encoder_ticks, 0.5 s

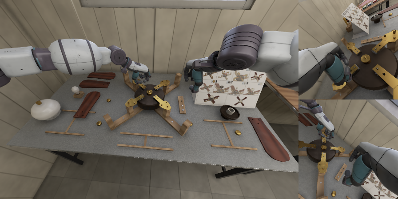R joints 127 55 -96 129 61 -69 65, 639 -112 275, 1 1 -100, 96 28 2, 22, tips 24 28 133, 25 87 135, 9 54 92. L joints 116 51 -100 98 94 -38 -10, 780 152 144, 5 -6 -100, -59 81 -7, 0, tips 24 -43 133, 27 -71 136, 9 -54 88. Torso joints 424. Base. Camera 217 14 615, 66 11 -75, 16 -99 0
3498,2672,955,3519,2744,1266,2787,22,24,28,133,25,87,135,9,54,92,3370,2633,909,3168,3112,1619,1932,0,24,-43,133,27,-71,136,9,-54,88,424,0,0,2048

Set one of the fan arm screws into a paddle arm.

3497,2671,954,3518,2745,1266,2787,22,24,28,133,25,87,135,9,54,93,3363,2639,907,3165,3114,1622,1922,0,24,-45,132,27,-70,135,9,-54,88,424,0,0,2048
